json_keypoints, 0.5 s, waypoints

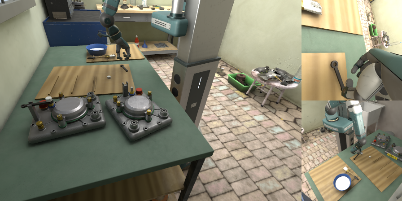R 140 369 861, -36 14 -92, 29 -92 -25, 9, tips 18 30 106, 18 64 108, 7 44 74. Base. Camera -734 718 1251, 68 -44 -59, -51 -86 6
{"arm": {"points": [182.8, 352.9, 971.4, 135.7, 382.5, 864.1, 144.2, 355.9, 856.9], "thumb": [17.5, 29.9, 105.9], "index": [18.0, 63.7, 107.6], "middle": [6.5, 43.7, 74.2]}, "base": [0.0, 0.0, 0.000]}

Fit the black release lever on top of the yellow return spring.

{"arm": {"points": [158.4, 369.2, 978.2, 140.8, 383.1, 859.4, 140.7, 354.0, 859.6], "thumb": [17.5, 29.6, 106.0], "index": [17.9, 63.9, 107.7], "middle": [6.5, 43.7, 74.4]}, "base": [-0.1, 0.0, 0.000]}
